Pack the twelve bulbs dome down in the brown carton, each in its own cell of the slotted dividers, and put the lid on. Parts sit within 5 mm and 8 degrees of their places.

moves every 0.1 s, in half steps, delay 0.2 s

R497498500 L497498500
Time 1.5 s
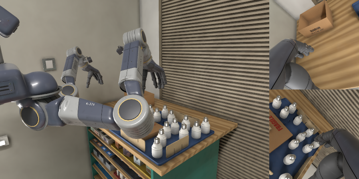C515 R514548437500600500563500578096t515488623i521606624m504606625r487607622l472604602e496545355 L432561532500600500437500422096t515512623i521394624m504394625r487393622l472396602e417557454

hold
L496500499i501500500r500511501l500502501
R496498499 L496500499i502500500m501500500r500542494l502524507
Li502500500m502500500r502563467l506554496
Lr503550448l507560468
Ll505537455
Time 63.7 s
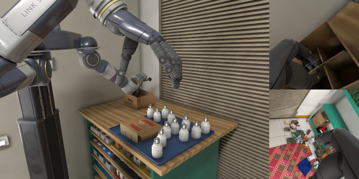C515 R504519340500600500598500478096t515488623i521606624m504606625r487607622l472604602e423516320 L498613626494600507550509414007t514465624i523443626m506443625r490457556l478458551e489564524

Ll500500504
Lr500500502l500500502
L499498501m501500500l500500502e492508503
Lr500500502e478520510
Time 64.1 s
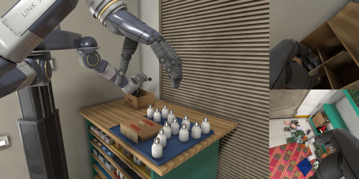C515 R504519340500600500598500478096t515488623i521606624m504606625r487607622l472604602e423516320 L498613626494600508550509414012t515467624i523440626m506439626r490459561l478460556e489564524

Lr500500502l501500502e468524512
Lr500500502e467524513
Lr500500502e467522516
Ll500501501e466520517
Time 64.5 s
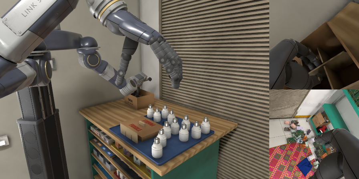C515 R504518340500600500598500478096t515488623i521606624m504606625r487607622l472604602e423516320 L498613626494600508550510414012t515467624i523439626m507439626r490459564l478460558e483569527

Lr500501501e466516517
Lr500501501e467514519
Le467510519
Le467508522
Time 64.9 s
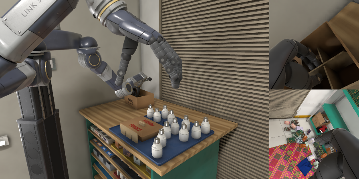C515 R504519340500600500598500478096t515488623i521606624m504606625r487607622l472604602e423516320 L498613626494600508550510414012t515467624i523439626m507439626r490459565l478461560e475573531

Le467506522
Le467504522
Le469502523
Le469500523
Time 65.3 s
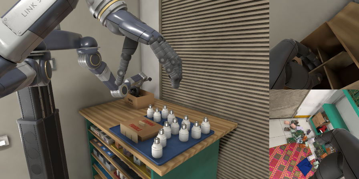C515 R504519340500600500598500478096t515488623i521606624m504606625r487607622l472604602e423516320 L498613626494600508550510414012t515467624i523439626m507439626r490460566l478461560e468574535

Le470498524
Le470494524
Le470492527
Le470490527
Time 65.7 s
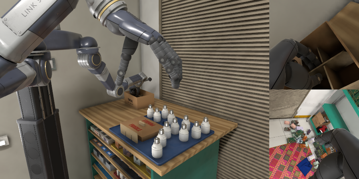C515 R504519340500600500598500478096t515488623i521606624m504606625r487607622l472604602e423516320 L498613626494600508550510414012t515467624i523439626m507439626r490460566l478461560e461574541

Le473488527
Le473484527
Le473482527
Le476480527
